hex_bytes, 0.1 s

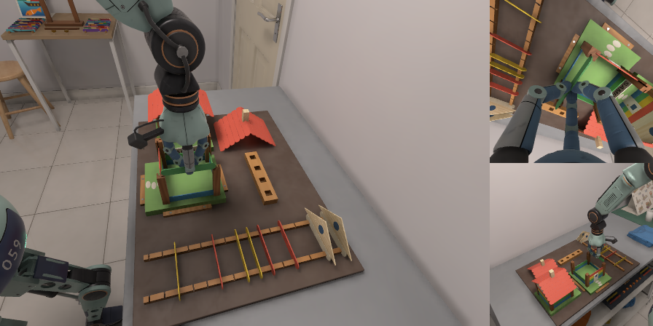R -89 381 371, 1 100 -1, -27 1 96, 0, tips 0 -8 146, 4 4 145, -6 4 145. Base. Camera 1320, 6 70 71, 100 -8 0

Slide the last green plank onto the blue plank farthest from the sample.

7FF80881B800800800CE8800800800800800800800800800800800800
